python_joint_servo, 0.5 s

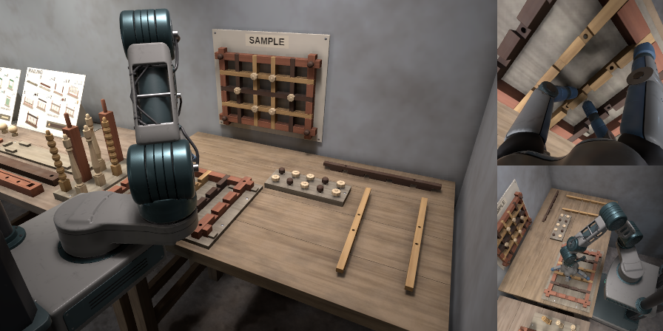R joints 61 -106 27 111 -4 41 -50, 395 130 850, -2 4 -100, -12 99 5, 19, tips 0 -19 157, 115 0 145, 0 20 157, -120 0 142. Torso joints 571. Base. Camera -240 -612 1410, 71 51 -48, 56 -82 -3
arm.servo_j([1.065, -1.845, 0.474, 1.932, -0.062, 0.720, -0.871])
arm.gripper.move(0.019)
arm.move_thumb(0.000, -0.019, 0.157)
arm.move_index(0.115, 0.000, 0.145)
arm.move_middle(0.000, 0.020, 0.157)
arm.move_ring(-0.120, 0.000, 0.142)
torso.move(0.571)
base.move(0.000, 0.000, 0.000)

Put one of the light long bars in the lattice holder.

arm.servo_j([1.187, -1.726, 0.349, 2.011, -0.056, 0.778, -1.113])
arm.gripper.move(0.022)
arm.move_thumb(0.000, -0.020, 0.157)
arm.move_index(0.123, 0.000, 0.138)
arm.move_middle(0.000, 0.021, 0.157)
arm.move_ring(-0.123, 0.000, 0.139)
